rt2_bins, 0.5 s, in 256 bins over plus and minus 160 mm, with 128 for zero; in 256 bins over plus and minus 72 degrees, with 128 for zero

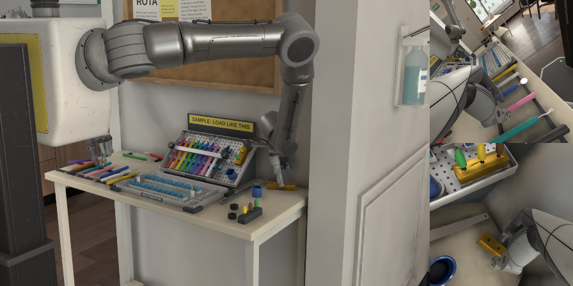R 675 -287 27, 7 -16 -99, 91 42 -1, 20, tips 14 25 134, 17 76 136, 7 47 81, -11 44 71. L 438 319 46, 0 -7 -100, 0 100 -7, 7, tips 16 -33 134, 17 -67 136, 7 -47 80, -11 -43 71. Camera -645 -1021 545, 77 59 -25, 60 -80 -1

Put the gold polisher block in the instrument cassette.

0 128 128 125 128 128 128 209 128 130 128 128 126 128 128 128 128 128 128 128 128 128 128 128 128 128 237 128 128 128 128 128 128 128 128 128 128 128 128
